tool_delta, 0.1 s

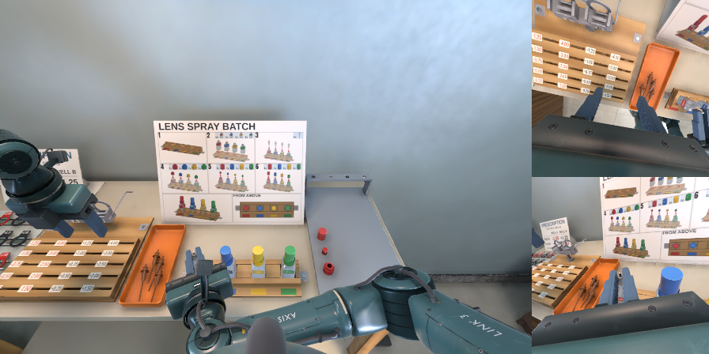R -157 463 284, -38 26 89, 92 -1 39, 10. L -377 400 301, -1 99 11, 100 1 2, 60. Base. Head 0 40. Camera 1363, 0 64 76, 100 0 0

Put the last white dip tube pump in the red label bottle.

R496500501500500500491 B500500500 E499500
